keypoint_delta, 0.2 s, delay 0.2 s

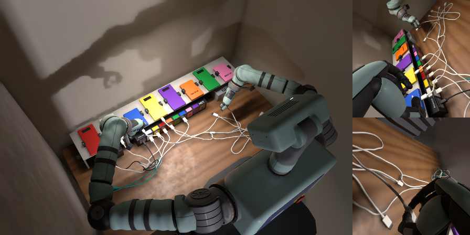R 265 1184 829, -19 97 12, -52 1 -86, 3, tips 15 27 90, 15 48 92, 6 37 53. L -133 1031 585, -6 100 6, -66 0 -75, 9, tips 15 -24 90, 14 -55 92, 5 -36 62. Base. Camera 2074, 2 84 54, 100 -2 0

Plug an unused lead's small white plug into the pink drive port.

R571490557502496512498496526t501513493i503488492m500500500 L500500500503500504497500497t500500500i500500500m500500500 B500500500
